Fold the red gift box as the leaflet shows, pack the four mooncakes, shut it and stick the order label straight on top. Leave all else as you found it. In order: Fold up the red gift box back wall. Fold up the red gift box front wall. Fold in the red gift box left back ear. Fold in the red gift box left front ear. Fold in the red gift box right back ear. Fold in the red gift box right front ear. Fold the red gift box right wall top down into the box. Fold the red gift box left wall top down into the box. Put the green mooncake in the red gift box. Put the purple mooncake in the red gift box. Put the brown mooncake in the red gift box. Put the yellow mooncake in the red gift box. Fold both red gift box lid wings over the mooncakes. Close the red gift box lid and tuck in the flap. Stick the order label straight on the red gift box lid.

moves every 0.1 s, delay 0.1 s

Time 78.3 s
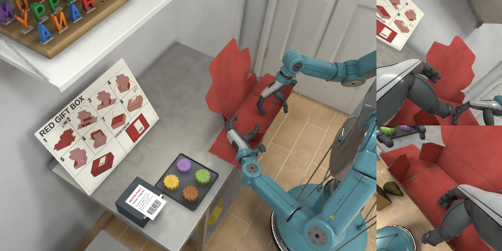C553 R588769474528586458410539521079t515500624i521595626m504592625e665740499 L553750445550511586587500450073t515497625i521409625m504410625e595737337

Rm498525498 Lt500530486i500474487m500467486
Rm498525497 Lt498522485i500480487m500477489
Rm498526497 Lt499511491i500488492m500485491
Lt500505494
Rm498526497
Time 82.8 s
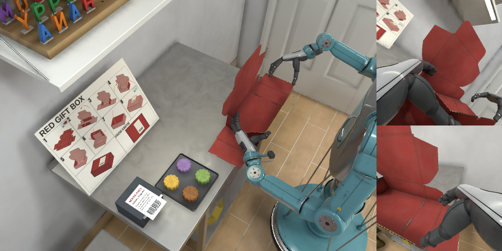C553 R603763516466575443416503554090t515495624i521599626m504600625e701742500 L563761452549507587585519451096t515522617i521384618m505384619e610747352

R500503501 Lm493502500
hold
R497501502
R487502509 Lm492501501
R477504516
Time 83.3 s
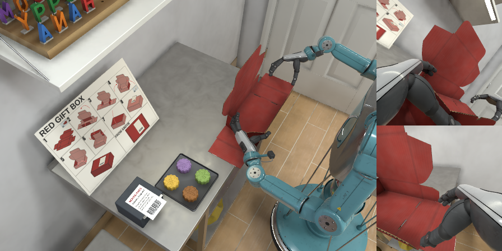C553 R601764518464574444416501555090t516495624i521599626m504600625e701742499 L563761452549507587585519451096t515522617i521384618m504384619e610747352

R473504520 L500506500
R473504516 L500507500
R475504501
R479505485
R489506476
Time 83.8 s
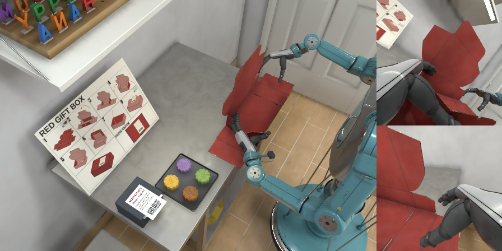C553 R587766521464574443416501554090t516495624i521599626m504600625e688742502 L563761452549507587585520451096t515522617i521384618m504383620e610747353

R500507474 Lm492503500
R510508476
R514508479
R512508477
R507506474
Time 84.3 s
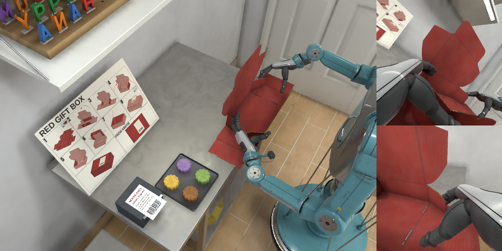C553 R591769510464574444416501555090t516495624i521600625m504600625e693744495 L563761452549507587585520451096t515522617i521384618m504383619e610747353

R499504473 Lm492503501
R493503474
R489501476i500498500
R488501479
R491501485
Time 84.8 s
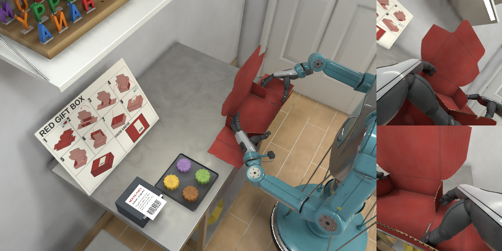C553 R589770497463575445417500556090t515496624i518601625m504600625e695747487 L562761452549507587585520451096t515522617i521384618m504383619e610747353

Rt500498500i503496501
hold
Rt500497500i502498501 Lm492505501
Rt500496500i502499501
Lm492506502
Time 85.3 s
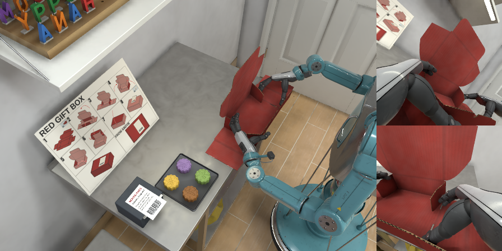C553 R588770494463574444417501555088t515496625i521598626m504600625e693747485 L562761452549507587585520451096t515523617i521384618m504383619e610747352

Ri502499500 Lt500500501
Rt500497499i501500500m500499500
Rt500502500i500498500m500498500
R500501501t500507501i500495501m500496500 Lt501499500
R504497514t500506501m500497500e500499507 Lt501498500m492506502
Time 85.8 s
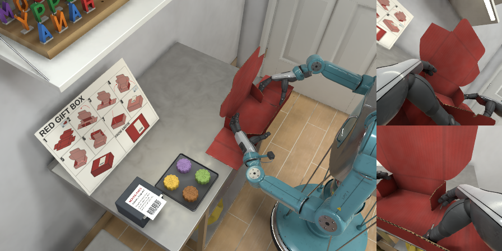C553 R588770494464574444416501555085t515498625i521597626m504598625e693747485 L562761452549507587585520451096t514523618i521384618m504383619e610747352

R508490531t500495499i500503499m500502500 Lt501498500
R514489540
R516492535
R510497519 Lt501500500
R503500506
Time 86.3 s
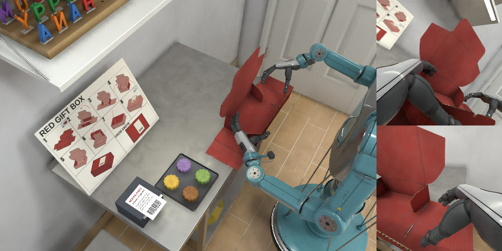C553 R594766509464574444416501555089t515495625i521599625m504599625e696745494 L562761452548507587585520451096t516522617i521384618m504383619e610747352

hold
Lt499500500m493506501
L500500500500500500500
Lm493506502
L500502501
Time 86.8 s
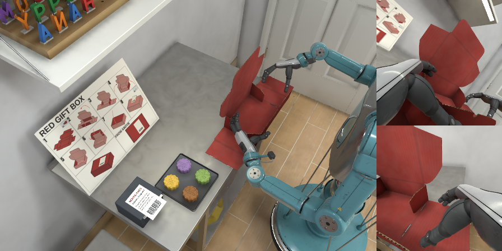C553 R594767510464574444416501555090t515494625i521599625m504599625e697745494 L562761452548508587585522452096t516522617i521384618m501385620e610747352

hold
hold
R514499516500501500500 L502506501498501495500m497502500
R530499528501504500500 L503508501497502492500
R542502516502514500500 L503508501m497501500
R543505494502522499500 Lt500501500m496502501
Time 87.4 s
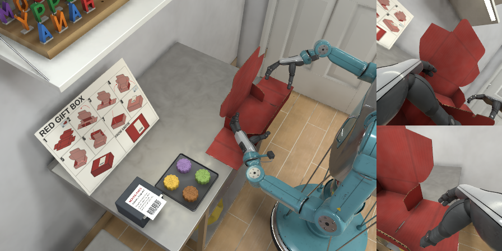C553 R600766516462575445418500557090t515494625i521599625m504599625e702743496 L562761452549507587585519450096t515522617i521384618m504384620e610747352

R527505479502517498500
R505504474 Lm494504501
R488503478500501500500
R479502485 Lm493505501
R475501498 Lt500499500m492504501
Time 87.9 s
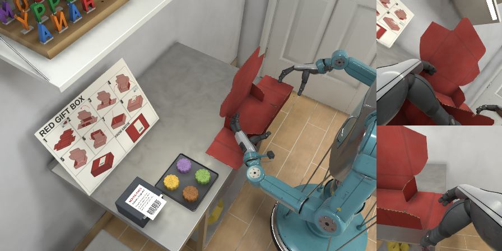C553 R610768508453577457432500573090t515494625i521599625m504599625e712745478 L562761452549507587585518450096t515523617i521384618m506383619e610747352

R473500507500499499500
R473500507500495498500e470504517
R473500502501490496500 Lt499500500m491504502
R473500496501485493500 Lt499498501m496502501
R475500493502482492500 Lt500494503i500502501m498502501
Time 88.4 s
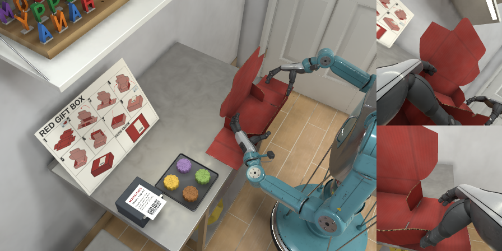C553 R596768508458578453427502568090t515494625i521599625m504599625e698747484 L562761452549507587585518450096t516522617i521384618m506383619e610747352

R480500488501488494500t500501500
R484500482 Lm497503501
R486500479t501501500
R487500480 Lt500499500
R486500480e493501494
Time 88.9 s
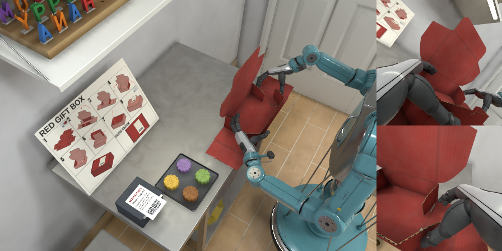C553 R586768500474582449417507555090t514494624i521599625m504599625e686746490 L563762452549507587585517450096t515517620i521386619m509382619e610747352

R486501479e494500501 Lt500501499
R486501478t502499500e494499504 Li500499500
R487501481e494499504
R492500488t503499500e496499502 Lt500501500m495502501
R497500496 Lt500502500
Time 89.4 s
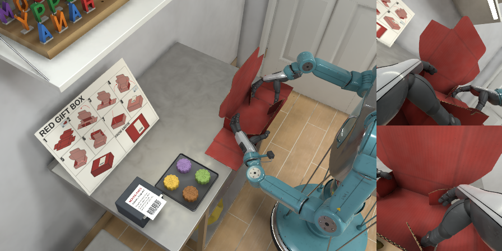C553 R579769490474582449417507555089t515495625i521599625m504599625e682746490 L563762452549507587585517450096t515518619i521386619m509382619e610747352

Li500499499
hold
Rt500499499
hold
Li500500501
Rt499499500
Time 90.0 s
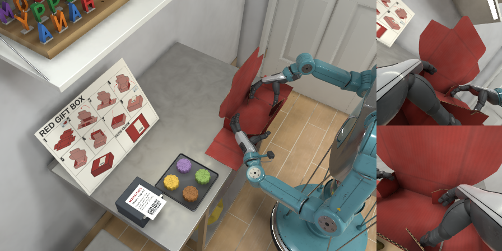C553 R579769489473582449417507555089t516495624i521599625m504599625e682746490 L563762452549507587585517450096t515520619i521385618m509382618e610747352

hold
hold
Rt499499500
R500500501t499503500i500496500m500497500
R504500507t499509500i500490500m500492500 L501505501
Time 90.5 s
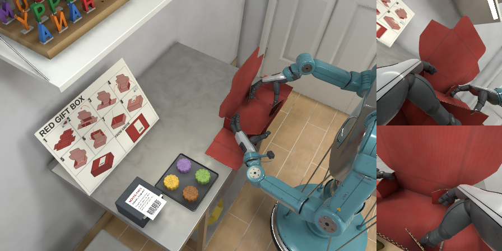C553 R579769489473582449417507555089t515494624i521599625m504599625e682746490 L563762452549507587585517450096t515520619i522385619m509382618e610747352

R509500513500501500500t500512500i500487500m500488500
R511500517t500512500i500487500m500488500 L501506501
R512499518500501500500t500512500i500487500m500488500
R517498524t500511500i500488500m500488500 L501506501m495503502
R524496529498500499500t500510500i500488500m500488500
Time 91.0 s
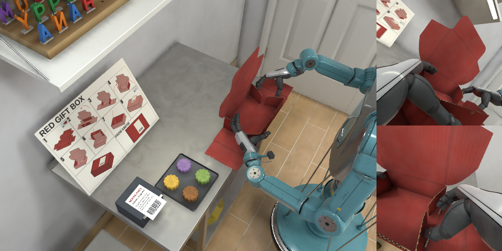C553 R585768498473582449418507556050t515513624i521577625m504580625e688745495 L563762452549507587585518450096t515520619i522385619m509382618e610747352

R536489531493498497500t500510500i500495500m500488500
R547485528488497494500t500509500i500495500m500495500
R555486522485497491500t500503500m500496500
R558490515485498490500t500503500
R560494510485498489500t501510498i500493499m500495499
